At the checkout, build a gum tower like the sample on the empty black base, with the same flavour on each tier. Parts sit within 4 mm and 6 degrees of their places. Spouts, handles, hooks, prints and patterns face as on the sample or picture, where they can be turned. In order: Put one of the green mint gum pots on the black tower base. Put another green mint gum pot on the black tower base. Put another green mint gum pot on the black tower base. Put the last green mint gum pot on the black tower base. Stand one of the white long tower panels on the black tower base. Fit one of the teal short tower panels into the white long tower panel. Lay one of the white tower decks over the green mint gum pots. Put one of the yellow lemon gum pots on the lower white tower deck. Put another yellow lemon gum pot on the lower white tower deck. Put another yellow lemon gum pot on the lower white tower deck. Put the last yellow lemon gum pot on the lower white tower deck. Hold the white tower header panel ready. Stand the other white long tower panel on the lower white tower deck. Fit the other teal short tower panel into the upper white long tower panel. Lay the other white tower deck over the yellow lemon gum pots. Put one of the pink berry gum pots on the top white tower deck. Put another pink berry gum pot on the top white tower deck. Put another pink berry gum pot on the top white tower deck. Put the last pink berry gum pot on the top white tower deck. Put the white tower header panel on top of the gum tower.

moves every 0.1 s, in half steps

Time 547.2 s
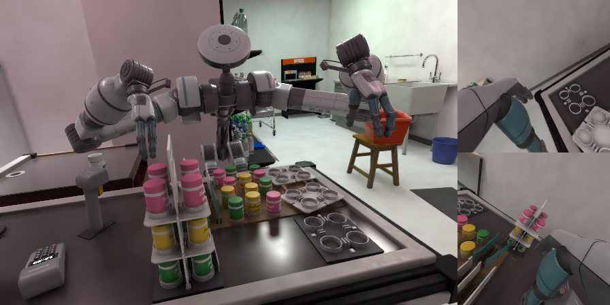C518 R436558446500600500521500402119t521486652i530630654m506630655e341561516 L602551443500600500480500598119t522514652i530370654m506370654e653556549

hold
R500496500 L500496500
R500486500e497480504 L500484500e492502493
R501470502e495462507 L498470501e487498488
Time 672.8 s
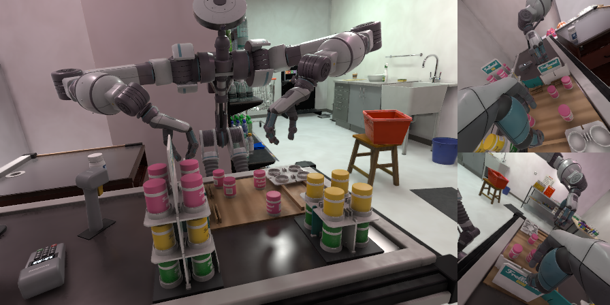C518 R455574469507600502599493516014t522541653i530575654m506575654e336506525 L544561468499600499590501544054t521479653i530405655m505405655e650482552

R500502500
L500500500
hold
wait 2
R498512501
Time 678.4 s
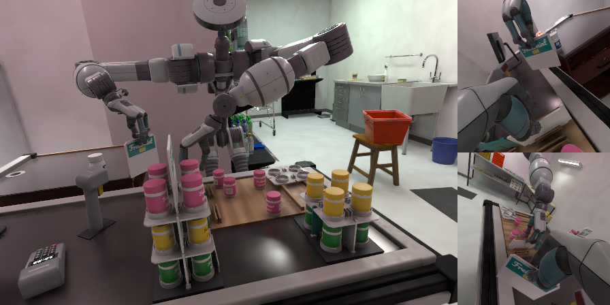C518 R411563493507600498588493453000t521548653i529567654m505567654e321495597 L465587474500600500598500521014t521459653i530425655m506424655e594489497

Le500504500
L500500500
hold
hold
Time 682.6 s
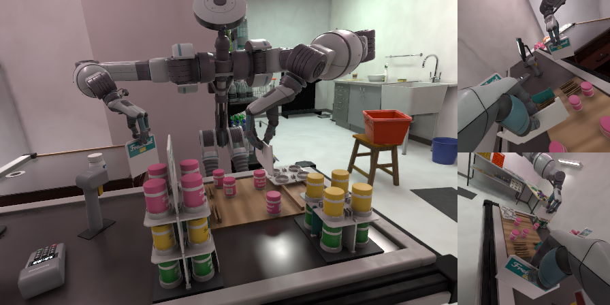C518 R411563493507600498588493453000t521548653i530567654m506567654e321495596 L526555434495600500598505518000t521452653i530433655m506432655e627492519

L603458428e509502509
L605460427500500500500e500498500
L606470427500500500500e496502496
L606476427498500501500e490504489
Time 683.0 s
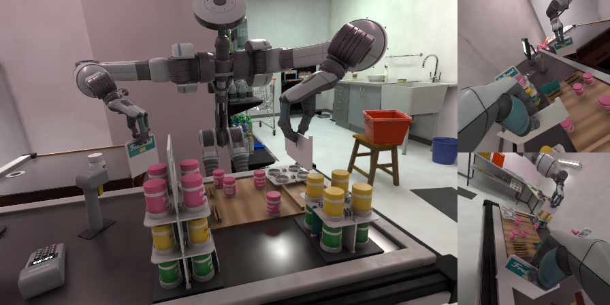C518 R411563493507600498588493453000t521548653i530567654m506567654e321495597 L545547422493600500598507517000t521452653i530433655m506432655e628492520

L600504432e485516483
L589524437500500500500e479520479
L571554449e476530479
L550574461499500498500e479538481
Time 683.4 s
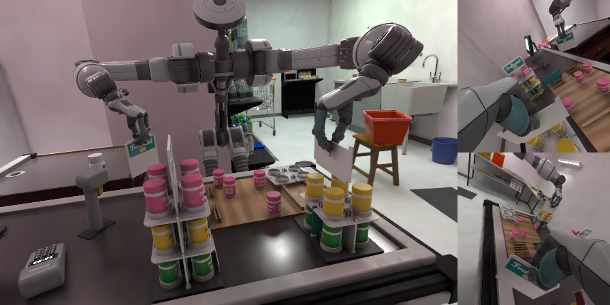C518 R411563493507600498588493453000t521548653i530567654m506567654e321495596 L565553408492600500598508517000t521452653i530433655m506432655e625497516

L529582478e487540487
L513574489e492534493
R500498500499500498500 L504548496e496522497
L500530500e498514501
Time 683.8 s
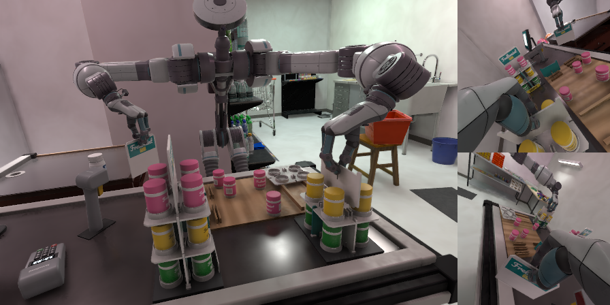C518 R411563493507600498588492453000t521548653i530567654m506567654e321495597 L568566406493600499598507517000t521452653i530433655m506432655e622504514

Le500506500
L500504500
hold
hold
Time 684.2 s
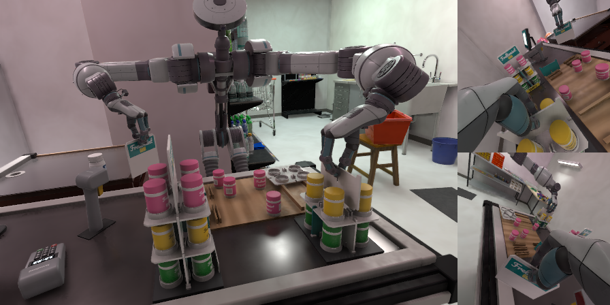C518 R411563493507600497588492453000t521548653i530567654m506567654e321495597 L568568406493600499598507517000t521452653i530433655m506432655e622505514

L500500500
hold
hold
hold
L500508500501498502500
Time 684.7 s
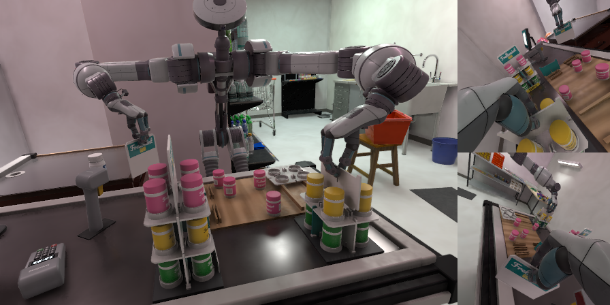C518 R411563493507600497588492453000t521548653i530567654m506567654e321495597 L568568406493600499598507517000t521452653i530433655m506432655e622505514

Rt501516494i500490496 L498516501
L500522500501498502500
L500522500
L501522502
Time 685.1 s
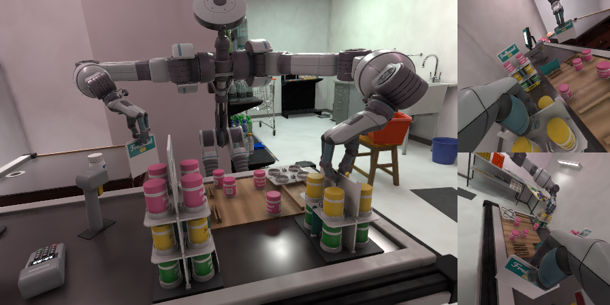C518 R411563493507600498588492453000t521548653i530567654m506568654e321495597 L568572406492600500598508518000t522452653i530433655m506432655e622508514

L498516501
L500508500
hold
hold
hold
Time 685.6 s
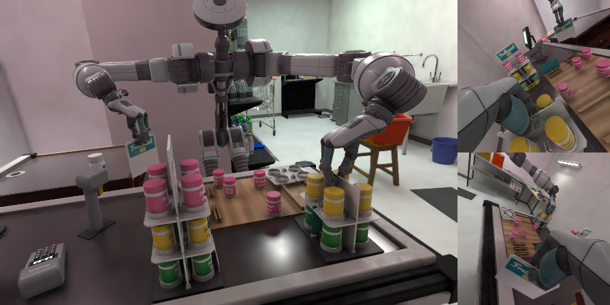C518 R411563493507600497588492453000t521548653i530567654m506568654e321495597 L568574406492600499598508518000t521452653i530433655m506432655e622509514

hold
Lt501494498i500504498m500502499
L500498500t500501500i500501500m500501500
Li500499500m500499500
Li500499500
Lt500500499i500499500m500498500
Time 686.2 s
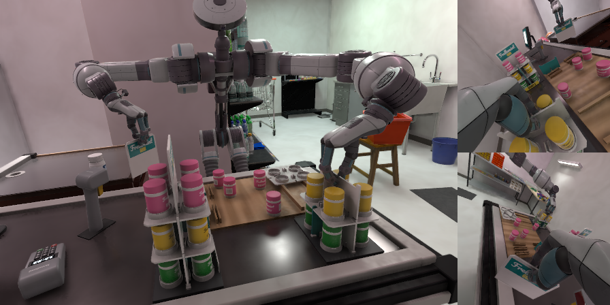C518 R411563493507600498588492453000t521548653i530567654m506568654e321495597 L568574406492600499598508518003t521454653i530432655m506431655e622509514

Lt500501500i500499500
L500500500t500505500i500495500m500495500
L500498500t500506500i500493500m500495500
L500488500t500504500e501488502
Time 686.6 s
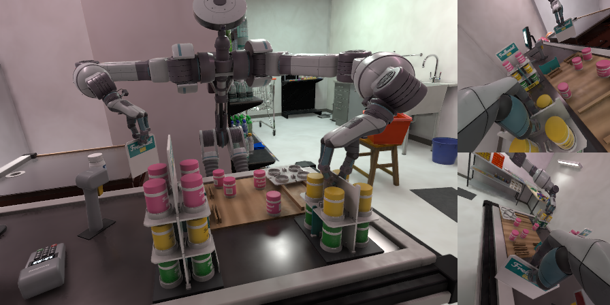C518 R411563493507600497588492453000t521548653i530567654m506568654e321495597 L568574406492600499598508518008t521457653i530429655m506428655e622509514

L498472501i500497500e503480501
L490452503e504472498
L474446506500502500500e502474499
Rt502515495i499490496m501494497 L441454512500504500500e496476496
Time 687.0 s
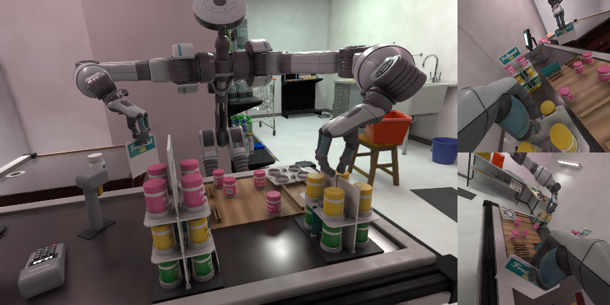C518 R411563493507600498588492453000t521548653i530567654m506568654e321495597 L566565407492600499598508518015t521460653i530424655m506425655e623504514

L406474518500506500500e488484490
L380500524500506500500i499501500e480494483
L371512524500508500500e471500479
L369520525500510500500e465504475
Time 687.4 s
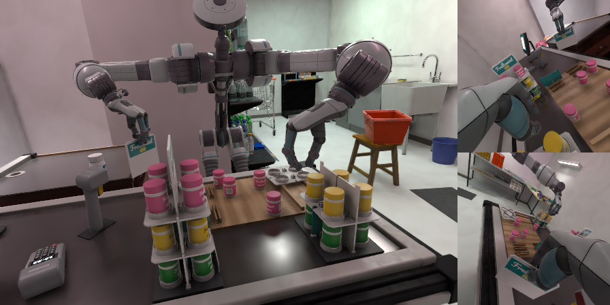C518 R411563493507600497588492453000t521548653i530567654m507567654e321495597 L543563411492600499599508513015t521460653i530425655m506425655e619502511

L372528526501510502500e458510470
L374532525501508502500e455512469
L374528525498508501500e450510467
L375534527500508500500e445514467
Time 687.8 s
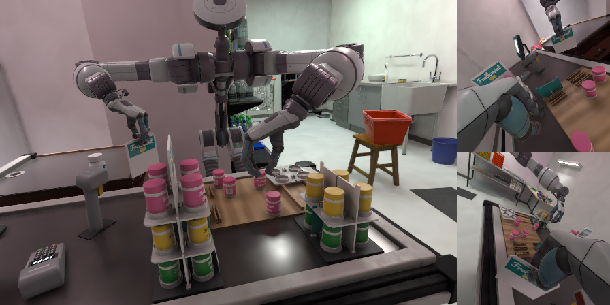C518 R411563493507600498588492453000t521548653i530567654m507567654e321495597 L520568415492600500599508508014t521460653i529425655m506425655e609504504

L372530526498510501500e440514465
L374534525498508501500e436516465
L374536525498508501500e428516464
L382532523500508500500e428516469
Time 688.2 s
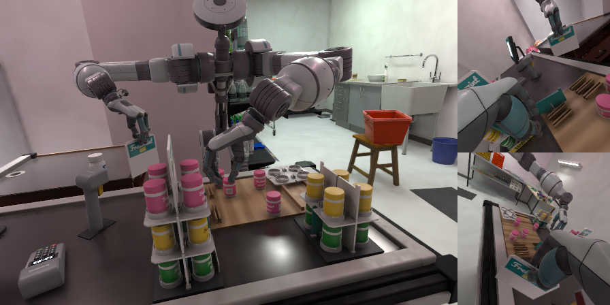C518 R411563493507600497588492453000t521548653i530567654m507567654e321495597 L491576420493600500600507501014t521460653i529425655m506425655e596506497

L393536522500508500500e430520472
L412532517e443518480
L433526514498502501500e454514485
L460524509e474514493
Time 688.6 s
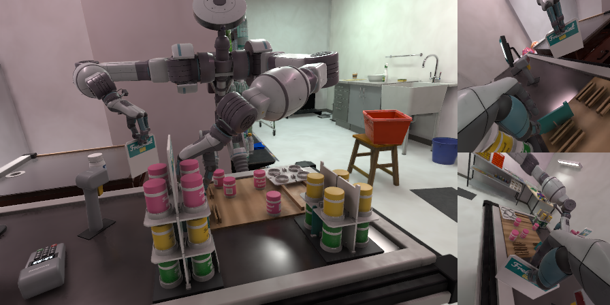C518 R411563493507600498588492453000t521548653i530567654m507567654e321495597 L473582423493600501600507497014t521460653i529425655m506425655e583510492

L480520505e487512497
Le495508498
L498504501
hold
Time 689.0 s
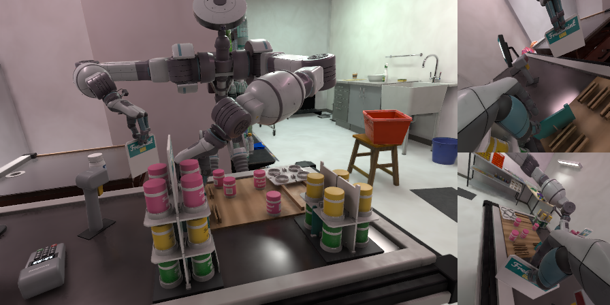C518 R411563493507600497588492453000t521548653i530567654m507567654e321495597 L469586424493600500600507497014t521460653i529425655m506425655e581511492

hold
hold
L500510500
L500522500
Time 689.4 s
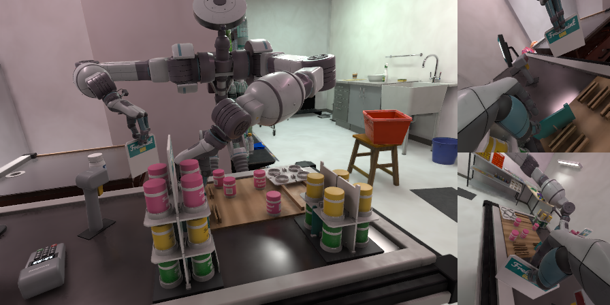C518 R411563493507600497588492453000t521548653i530567654m507567654e321495597 L469587425493600500600507497014t521460653i529425655m506425655e581512492

L500532500501502502500
L500532500e496518500
L500528500
L500520500
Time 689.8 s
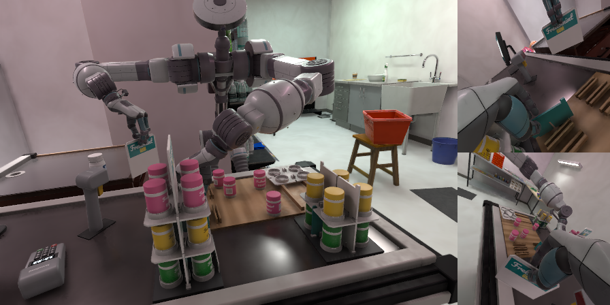C518 R411563493507600498588492453000t521548653i530567654m507567654e321495597 L469593425492600501600508496014t521460653i529425655m506425655e580516492

hold
hold
L500500500
hold
Lt500498500i500503500m500502500
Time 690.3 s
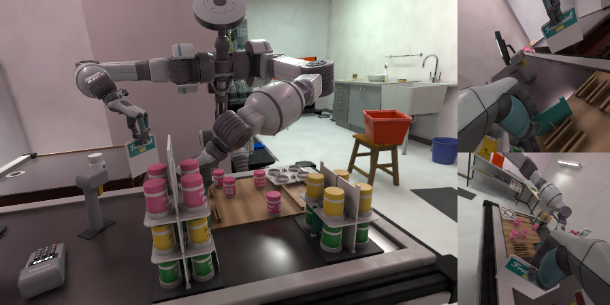C518 R411563493507600497588492453000t521548653i530567654m507567654e321495597 L469594425492600501600508496014t521460653i529425655m506425655e580517492

Lt500495500i500506500m500506500
Lt500495500i500507500
Lt500495500i500507499m500506499
Lt500495500i500506499m500506499
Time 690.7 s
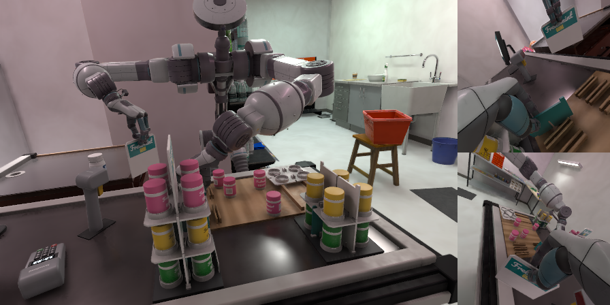C518 R411563493507600497588492453000t521548653i530567654m507567654e321495597 L469594425492600501600508496002t522455653i529433655m506432655e580517492

Lt500499500i500502500m500501500
Lt500495498i500504498m500500499
Lt501491496i500506497m500501498
L500500500t501488496i500508497m500503498
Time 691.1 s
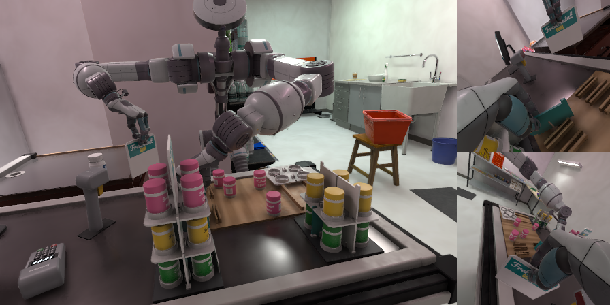C518 R411563493507600498588492453000t521548653i530567654m507567654e321495597 L469594425492600501600508496000t521454653i530434654m506432654e580517492

L500488500
L503472501t501490497
L511456499500498500500
L524446495500494500500e524462504
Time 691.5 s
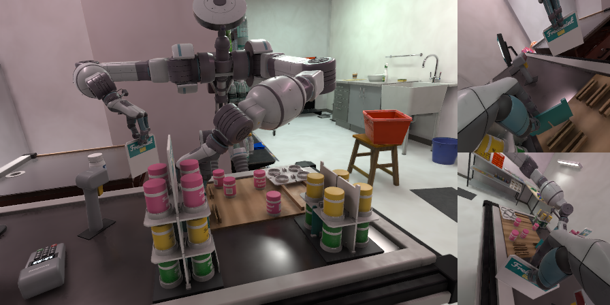C518 R411563493507600498588492453000t521548653i530567654m507567654e321495597 L470588424492600500600508497000t521454653i530434655m506432654e582514492

L553440489500482500500e551448512
L582438486500468500500e581438527
L606442480500452500500e600428539
L616440477500442500500e600410548
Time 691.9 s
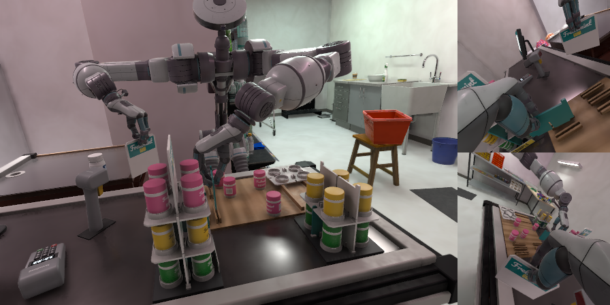C518 R411563493508600498588492453000t521548653i530567654m507567654e321495597 L488575421493600498597508523000t521454653i530434655m506432654e596502497

L619444478500436500500e592396554
L619444478500436500500e574388554
L617448479500436500500e557380556
Re500496500 L618446477500436500500e539374555
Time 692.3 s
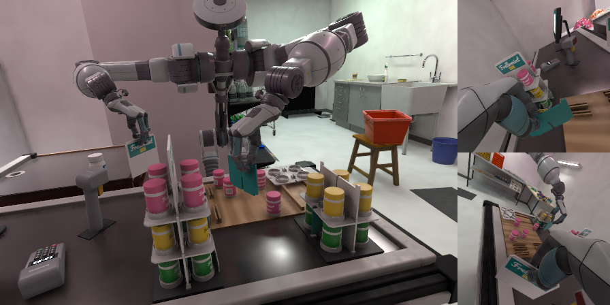C518 R411563493508600497588492453000t521548653i530567654m507567654e321495597 L512564417494600495576508564000t521454653i530434655m506432654e612479508

L618446477500436500500
L619450478500436500500e533422553
L618446477500434500500e551472553
L622450475500434500500e547490546
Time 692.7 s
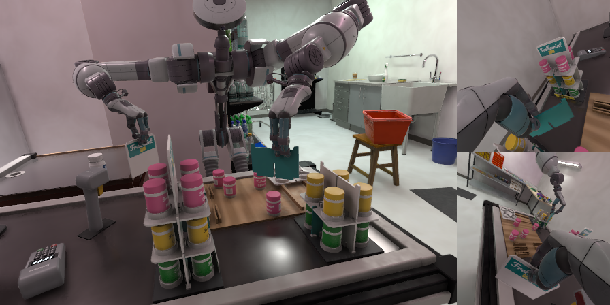C518 R411563493508600497588492453000t521548653i530567654m507567654e321494597 L537554413495600493540509591000t521454653i530434655m506432654e620463520

L623452474501434497500e534480541
L620454476501436497500e522472534
L614462477499440498500e515478526
L607474478499448498500e517502516
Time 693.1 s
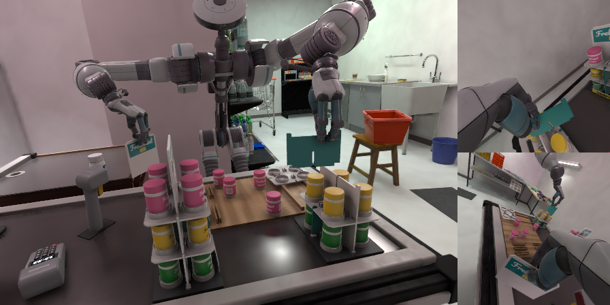C518 R411563493507600497588492453000t521548653i530567654m507567654e321494597 L559545408498600491502509600000t521454653i530434655m506432654e626459528

L589498482501464497500e523528511
Rt503516495 L569516486501478497500e521534505
L539524489
L513522496501496497500
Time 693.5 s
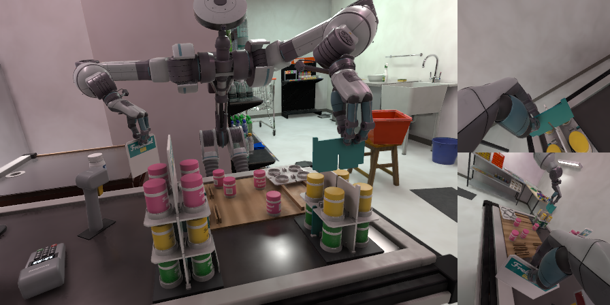C518 R411563493507600498588492453000t522548653i530567654m507567654e321495597 L574548405500600492484508598000t521454653i530434655m506432654e630464529

L500512500
hold
hold
hold
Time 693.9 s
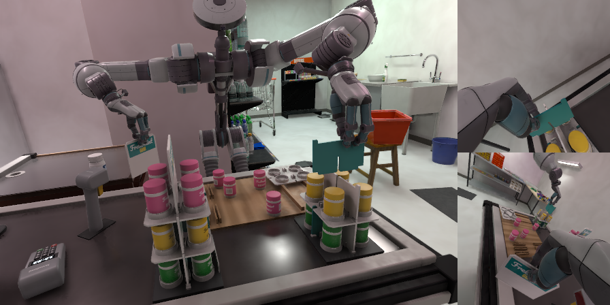C518 R411563493507600497588492453000t522548653i530567654m507567654e321494597 L573549406501600492484508598000t521454653i530434655m506432654e630465529

hold
hold
hold
L501508497499494503500
L504520496499488507500
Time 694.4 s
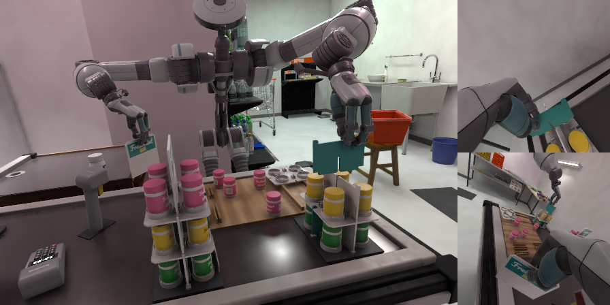C518 R411563493507600497588492453000t522548653i530567654m507567654e321494597 L574549405501600492482508598000t521454653i530434655m506432654e630465529

L504536496
L504546498e500522491
L500552500e500524491
L498554501e499526489
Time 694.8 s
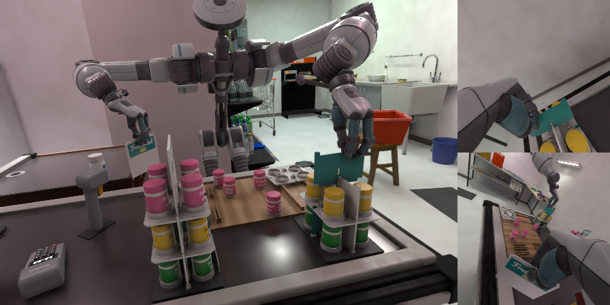C518 R411563493507600498588492453000t522548653i530567654m507567654e321495597 L574558405498600492478508597000t521454653i530434655m506432654e630470527

L498552501e499526489
Re500502500 L500548500e499520489
L500544500e497520490
L501538502e499518494
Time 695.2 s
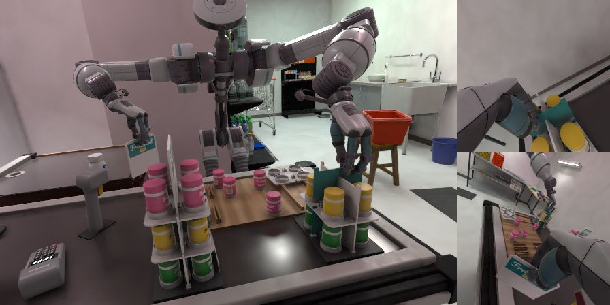C518 R411563493507600498588492453000t522548653i530567654m507567654e321495597 L574569405499600492478508597000t521454653i530434655m506432654e630475525

L500520500498500501500
L498518501
L498510501
hold
